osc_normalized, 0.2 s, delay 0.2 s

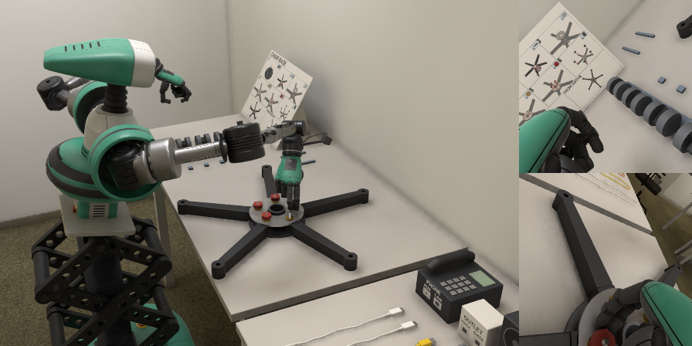R 549 -182 57, 1 1 -100, -52 -85 -1, 38, tips 14 21 124, 24 73 125, 6 74 125, -10 40 61, -22 40 55. L 356 462 182, 1 1 -100, -97 26 -1, 21, tips 17 -22 107, 17 -72 108, 7 -44 75, -9 -40 66, -22 -39 60. Base. Camera -85 -1573 954, 31 83 -46, 93 -37 -3

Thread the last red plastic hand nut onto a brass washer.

[0.002, 0.000, 0.035, 0.000, 0.000, 0.000, 0.21, 0.000, 0.000, 0.000, 0.000, 0.000, 0.000, 0.000, 0.000, 0.000, 0.000, -0.002, 0.009, -0.004, -0.001, 0.007, 0.000, 0.000, 0.000, 0.000, 0.000, 0.000, 0.56, 0.000, 0.000, 0.000, 0.000, 0.000, 0.000, 0.000, 0.000, 0.000, 0.000, 0.000, 0.000, 0.000, 0.000, 0.000, 0.000, 0.000, 0.000]
